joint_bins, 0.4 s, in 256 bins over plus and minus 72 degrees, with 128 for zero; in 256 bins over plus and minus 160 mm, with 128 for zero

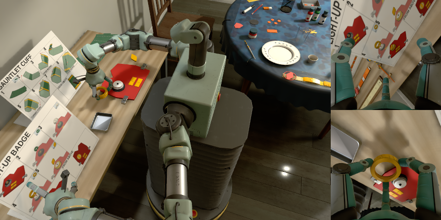R joints 80 14 -70 92 133 -138 -157, 499 -25 879, 0 -1 -100, 24 -97 0, 64, tips 0 -40 143, 34 20 143, -36 20 144. L joints 71 115 -70 114 -76 50 -147, 370 536 985, 71 -23 -66, -49 -84 -24, 142, tips 0 82 147, 71 -41 147, -71 -41 147. Torso joints 266. Base. Camera -113 730 1876, 21 -59 -78, -95 -32 -1

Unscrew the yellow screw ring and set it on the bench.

117 125 130 126 114 130 124 88 128 128 128 128 128 128 128 128 128 128 128 128 128 128 128 128 255 128 128 128 128 128 128 128 128 128 128 128 128 128
